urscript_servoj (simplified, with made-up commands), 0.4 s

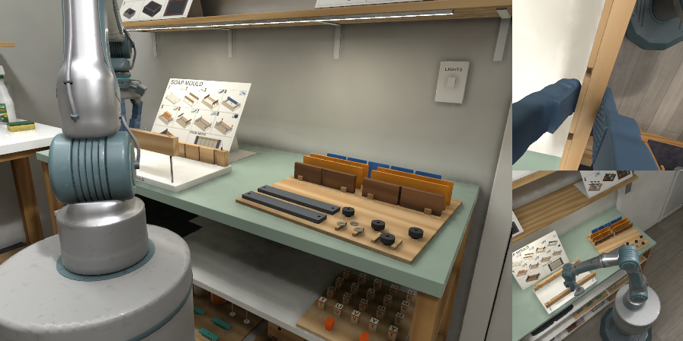R joints -34 11 112 0 56 -41, 405 255 136, 0 0 -100, -97 26 0, 19. Torso joints 104. Base. Camera -437 -474 359, 89 34 -30, 35 -94 1
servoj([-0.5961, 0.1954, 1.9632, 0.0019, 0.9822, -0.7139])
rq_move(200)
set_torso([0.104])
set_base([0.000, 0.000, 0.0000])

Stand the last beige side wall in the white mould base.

servoj([-0.5968, 0.2011, 1.9722, 0.0002, 0.9655, -0.7180])
rq_move(254)
